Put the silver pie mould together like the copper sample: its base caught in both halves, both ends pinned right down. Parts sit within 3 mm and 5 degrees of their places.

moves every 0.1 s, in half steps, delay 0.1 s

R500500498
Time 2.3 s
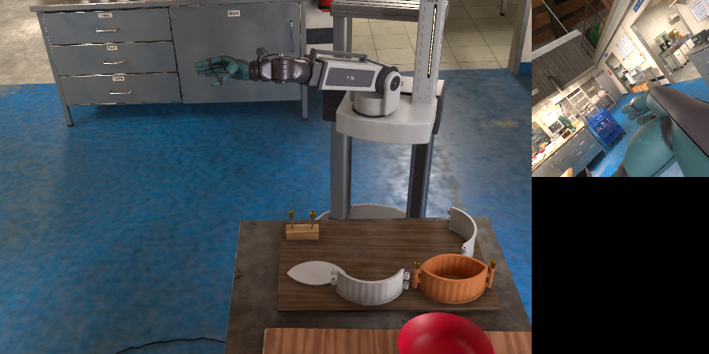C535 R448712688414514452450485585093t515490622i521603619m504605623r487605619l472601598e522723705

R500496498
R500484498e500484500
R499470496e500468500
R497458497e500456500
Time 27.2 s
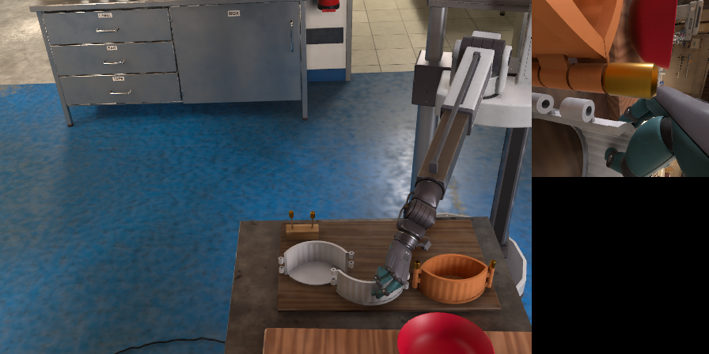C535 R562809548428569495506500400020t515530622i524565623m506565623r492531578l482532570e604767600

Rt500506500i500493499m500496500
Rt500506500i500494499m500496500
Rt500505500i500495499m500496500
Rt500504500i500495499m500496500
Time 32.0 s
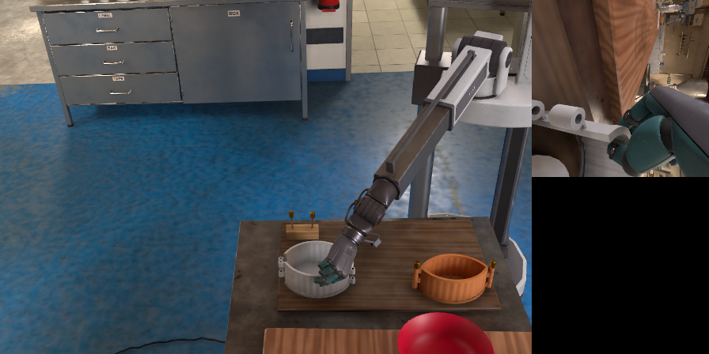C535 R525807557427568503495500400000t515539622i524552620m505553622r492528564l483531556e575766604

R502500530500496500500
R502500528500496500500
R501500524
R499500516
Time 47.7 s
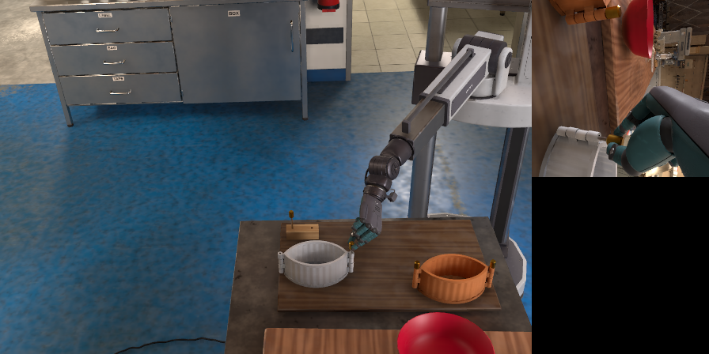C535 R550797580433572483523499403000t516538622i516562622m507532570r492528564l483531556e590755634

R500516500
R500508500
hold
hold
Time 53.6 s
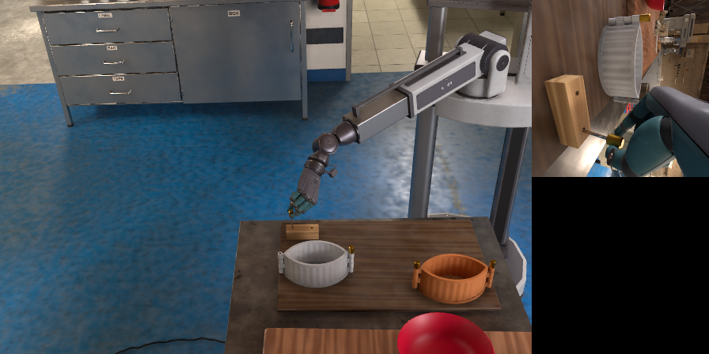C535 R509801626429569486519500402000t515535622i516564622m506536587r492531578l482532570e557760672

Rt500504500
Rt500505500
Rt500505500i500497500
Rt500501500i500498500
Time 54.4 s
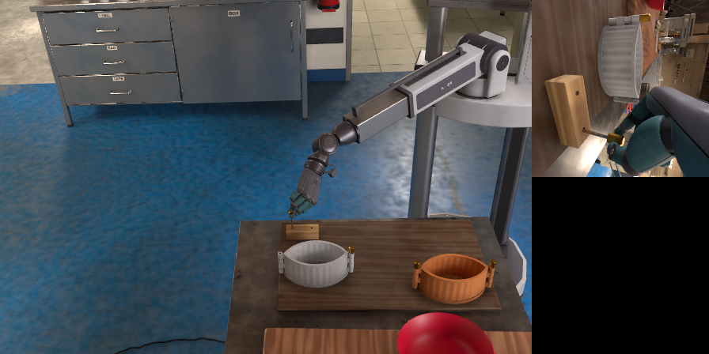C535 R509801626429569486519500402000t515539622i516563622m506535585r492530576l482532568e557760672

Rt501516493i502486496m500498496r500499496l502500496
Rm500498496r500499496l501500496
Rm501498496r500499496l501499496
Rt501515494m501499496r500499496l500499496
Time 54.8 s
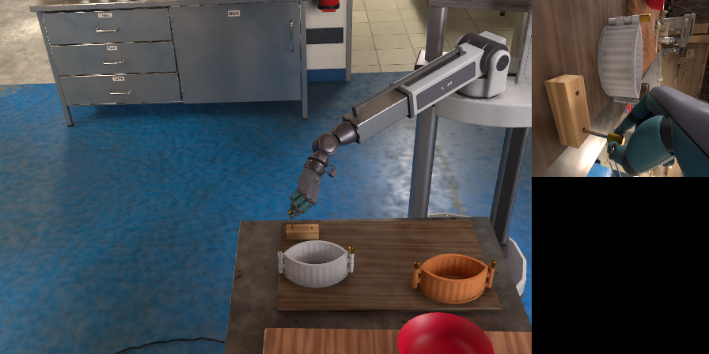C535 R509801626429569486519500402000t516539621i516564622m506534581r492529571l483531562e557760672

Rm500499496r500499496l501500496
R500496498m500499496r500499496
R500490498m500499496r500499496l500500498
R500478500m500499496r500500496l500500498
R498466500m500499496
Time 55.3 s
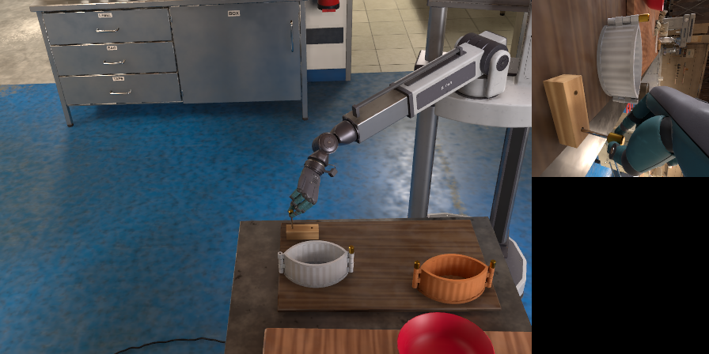C535 R509800626429569486519500402000t515539622i516564622m507533578r492528567l484531558e557759672

R498456500m500499496
R498448500m500499496r500501498
R500456500
Rm500500497
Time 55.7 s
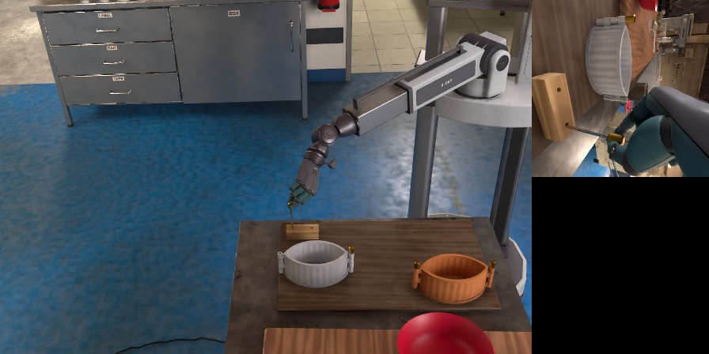C535 R508790626429569486519500402000t515539622i516564622m507532573r492529565l483531556e557749672

R500496498
hold
hold
R498478492
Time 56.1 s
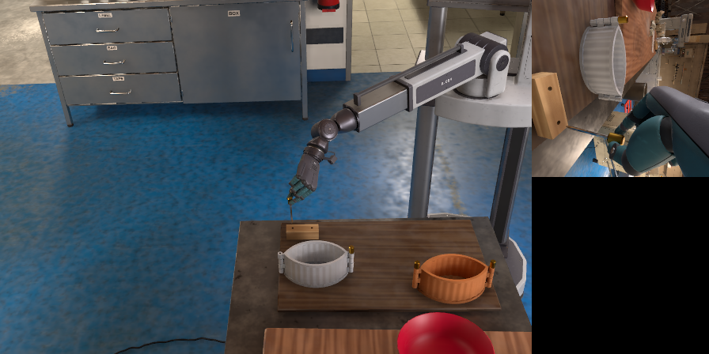C535 R508789626429569486519500402000t515539622i516564622m507532570r492529564l483531556e557749672

R496456482500502500500
R492446455500506500500
R487452429500510500500
R482466406502512502500
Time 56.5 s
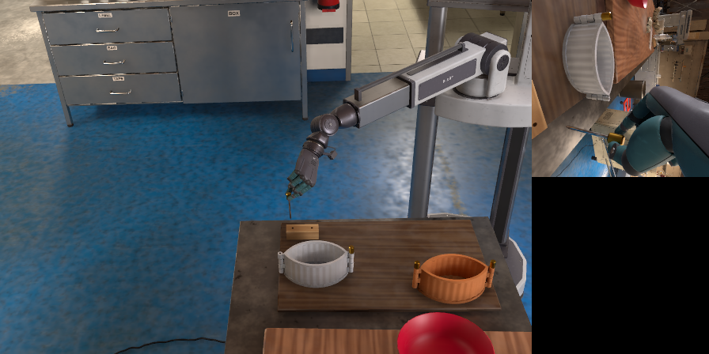C535 R507779618429569489515500401000t515540622i516564622m507532570r492529564l483531556e556741664

R479480394503512503500
R480492388501514504500
R480500390500514502500
R483506401500512502500
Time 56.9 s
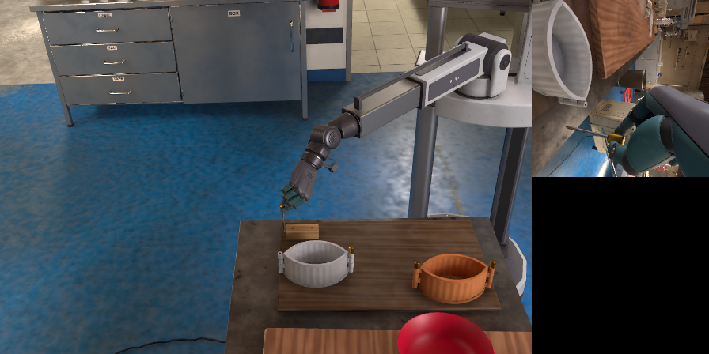C535 R502776595427569498505502400000t515540622i516564622m507532570r492529564l483531556e553738640

R486508419500508502500
R492510444500506502500
R494512464
R499510484498502502500
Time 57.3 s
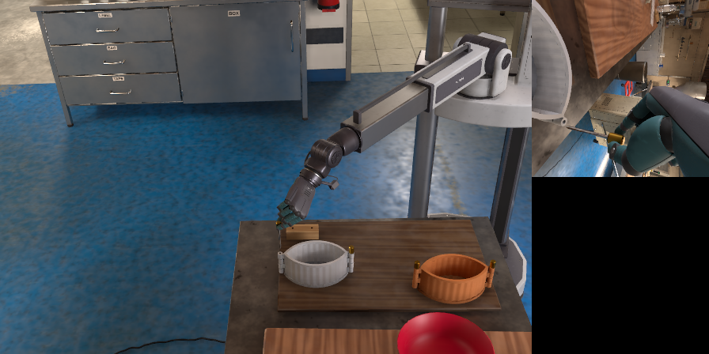C535 R499778582427568502500503400000t515540622i516564622m507532570r492529564l483531556e552740626

hold
hold
R500498500
hold
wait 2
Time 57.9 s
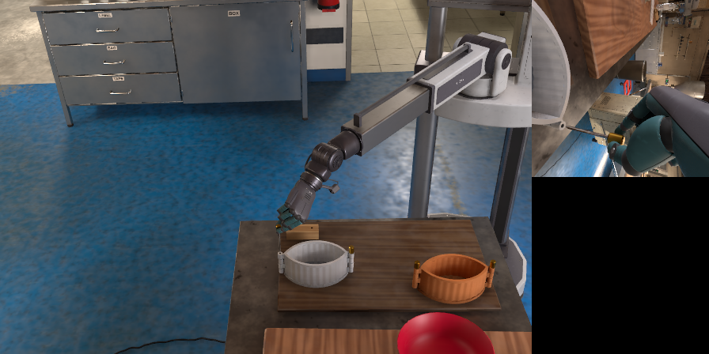C535 R499779582426567502499502400000t515540622i516564622m507532570r492529564l483531556e552741626

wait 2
R500502500
R500504502500500498500
R500506502
R500508500
R500512498
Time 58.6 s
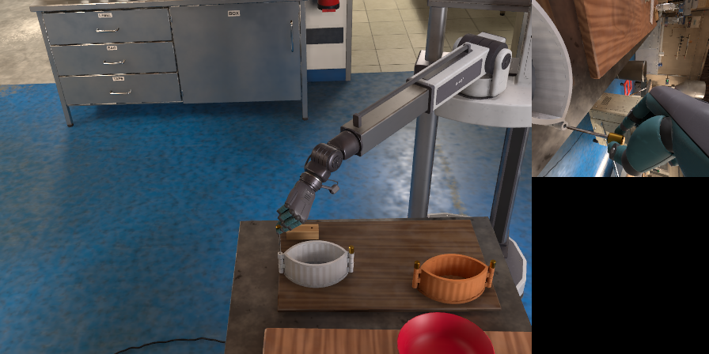C535 R499780582427568502499502400000t515540622i516564622m507532570r492529564l483531556e552742626

R500512498
R500508500
hold
hold
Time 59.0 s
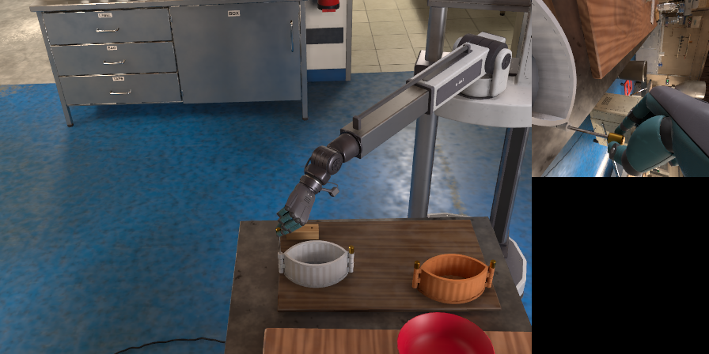C535 R499782582427568502499502400000t515540622i516564622m507532570r492529564l483531556e552744626

hold
R502508500498500502500
R502518500
R502524500
R502524498
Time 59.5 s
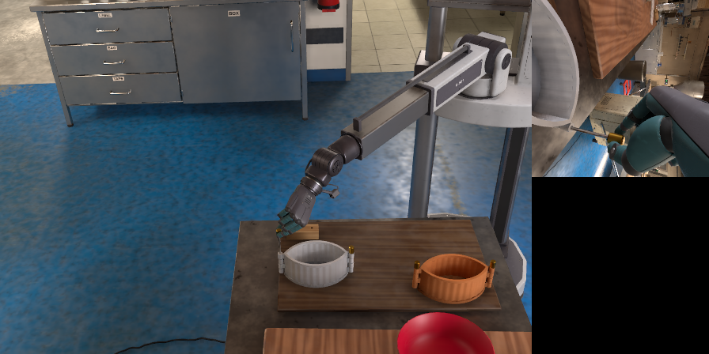C535 R500784582426567501499501400000t515540622i516564622m507532570r492529564l483531556e552747627

R502528498
R500532500
R500534500
R500534500
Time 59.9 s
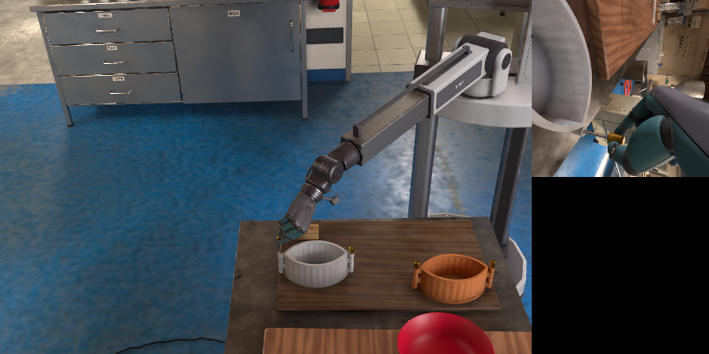C535 R500790582426567501499501400000t515540622i516564622m507532570r492529564l483531556e552751626

R500532500
R500532500
R500524500
R500516500
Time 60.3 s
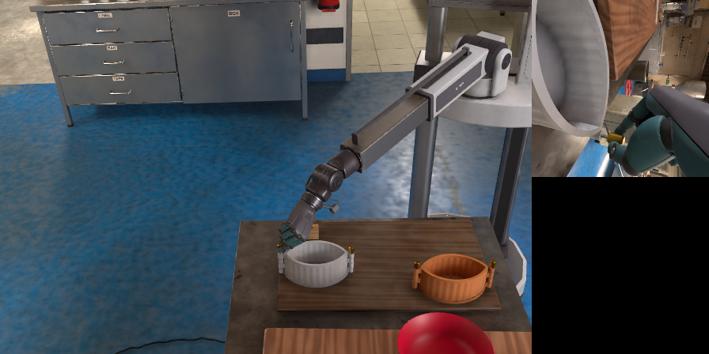C535 R500797582426567501499501400000t515540622i516564622m507532570r492529564l483531556e552757626

hold
hold
hold
Rt501507498i501492499
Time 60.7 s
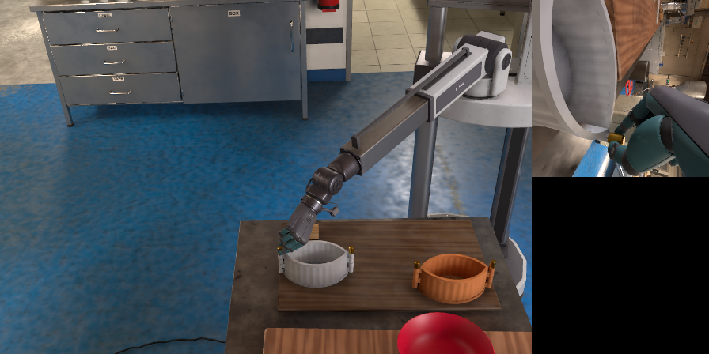C535 R500799582426567501499501400000t515540621i516564622m507532570r492529564l483531556e552759627

Rt500499500i500499500r500500501
Ri500501500r500500501
Rr500500499
Rt500500499i500501500r500500499
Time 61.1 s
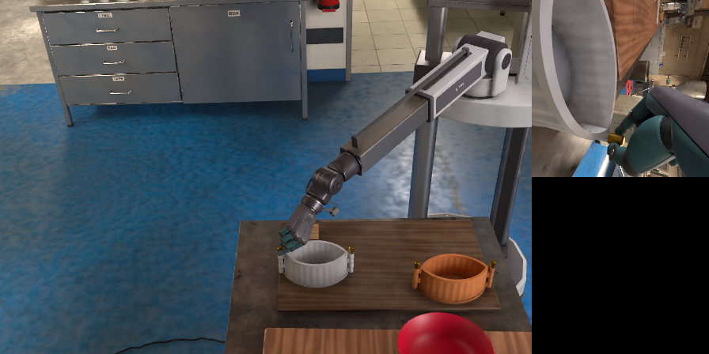C535 R500799582426567501499501400000t515538622i515565623m507532570r492529565l483531556e552759627

Rt500499500i500501500
Rt500495500i500505500m500500501r500500501l500500501
Rt500491500i500508500m500500503r499500503l499500505
Rt501490500m500502511r499502509l500499507
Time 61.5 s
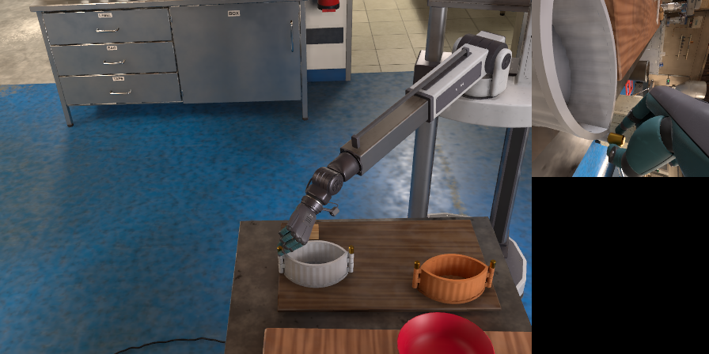C535 R500799582426567501499501400003t515533622i515570623m507532571r492529566l483531558e552759627

Rt500493500i499503500m500501508l499501507
Rr500501506l500501504
Ri500498500m500501505r500501505l500502507
R502490498t500494500i500504500l500501506
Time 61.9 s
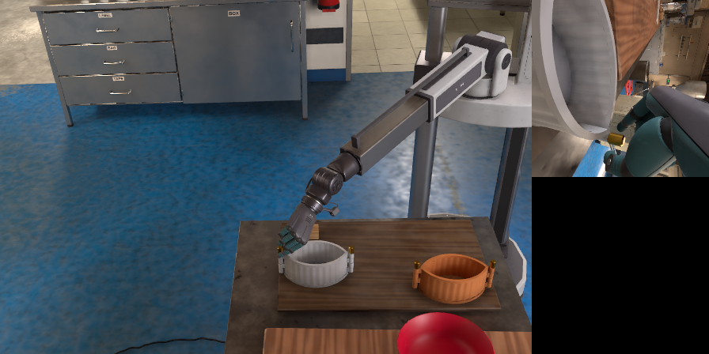C535 R500799582426567501499501400012t515527622i515573623m507533579r492530575l482531564e552759627

R502472498t500491500i500508500m500501504l500501505
R502452500t500490500i500509500m499501503
R502432502i500505500m499501502
R505422505i500501500m500501502
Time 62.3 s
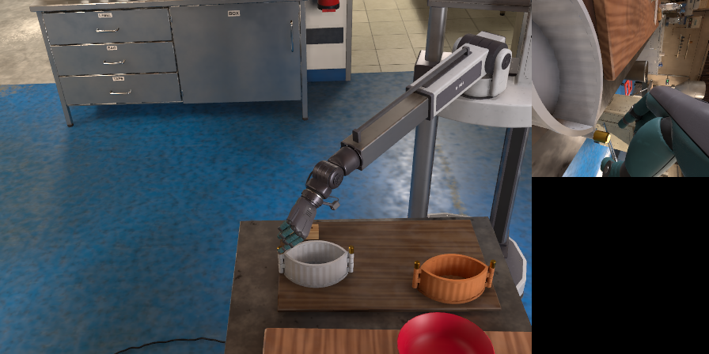C535 R500789582426567501499501400026t515517622i515582623m506535585r492531578l482532570e553751627

R508414508i500498500m500502502
R518422519i500498500m500501501
R533440532
R541462538
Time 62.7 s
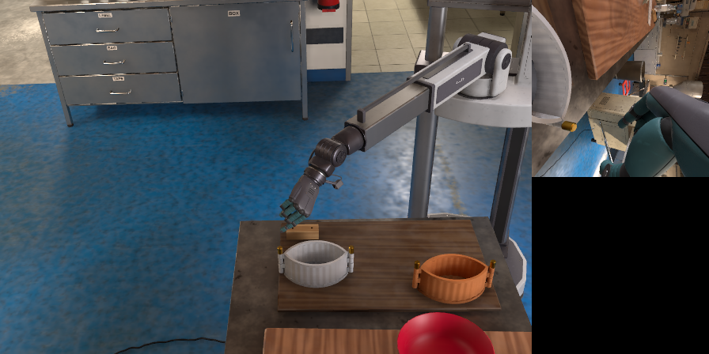C535 R504774586426567501499501400027t515515622i515580623m506536587r492531578l482532570e557737631

R541482538
R529496529
R513500514
hold
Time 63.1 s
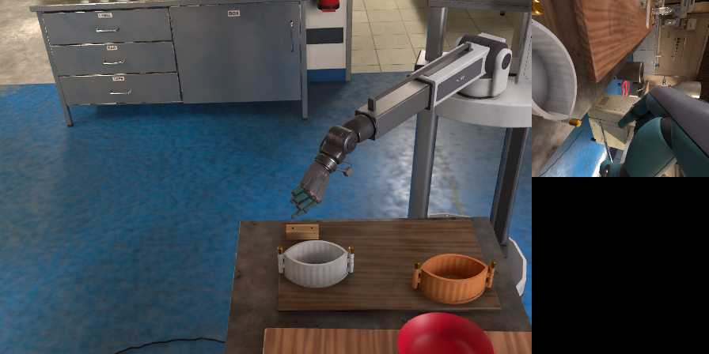C535 R511771593426567501499501400027t515515622i515580623m506536587r492531578l482532570e563735637

hold
hold
hold
hold
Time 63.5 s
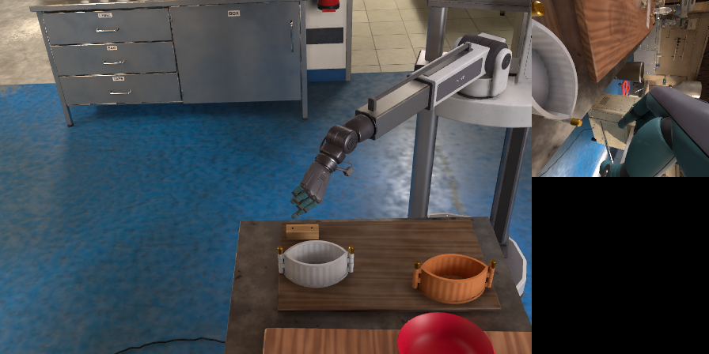C535 R510771593426567501499501400027t515515622i515580623m506536587r492531578l482532570e563735637

hold
hold
hold
hold
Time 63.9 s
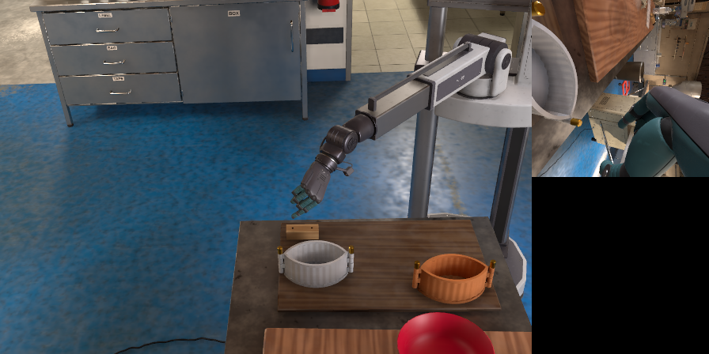C535 R510771593426567501499501400027t515515622i515580623m506536587r492531578l482532570e563735637

done
